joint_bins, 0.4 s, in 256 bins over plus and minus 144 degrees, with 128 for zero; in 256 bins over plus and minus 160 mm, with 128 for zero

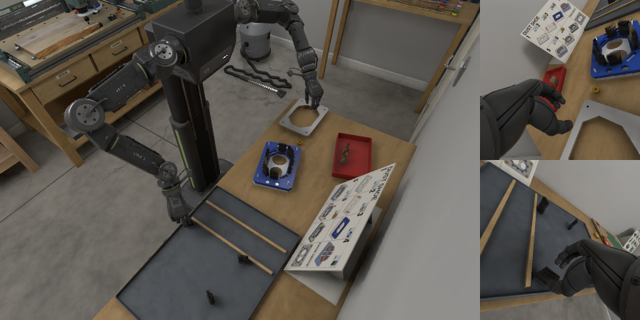R joints 56 93 -111 115 2 -41 113, 324 -477 924, 0 0 -100, 84 -54 1, 30, tips 13 18 104, 20 60 105, 6 61 105, -8 34 56, -18 33 50. L joints 28 70 -53 121 49 -44 23, 438 244 1001, 0 0 -100, -86 50 0, 30, tips 13 -18 105, 20 -61 105, 6 -61 105, -9 -33 56, -18 -32 50. Torso joints 884. Base. Camera 823 -736 1873, -41 48 -78, 80 59 -5

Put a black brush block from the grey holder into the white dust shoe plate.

126 125 127 125 125 129 132 72 128 131 129 128 125 129 128 124 128 128 128 128 128 128 128 128 128 128 128 128 128 128 96 128 128 128 128 128 128 128 128 128 128 128 128 128 128 128 128 128 128 128
